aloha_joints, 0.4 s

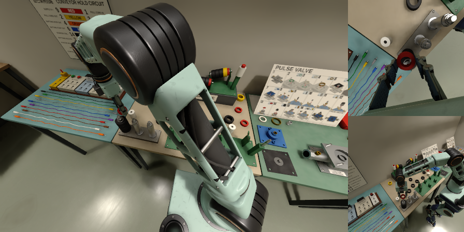R joints -66 35 -9 78 6 68 93, 313 495 198, 0 0 -100, -59 -81 0, 46. Torso joints 380. Base. Camera -8 150 657, 58 13 -80, 21 -98 0
[-1.157, 0.614, -0.161, 1.354, 0.096, 1.183, 1.618, 0.34, 0.380, 0.000, 0.000, 0.000]

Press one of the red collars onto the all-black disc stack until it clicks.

[-1.175, 0.621, -0.159, 1.350, 0.095, 1.182, 1.638, 0.27, 0.380, 0.000, 0.000, 0.000]
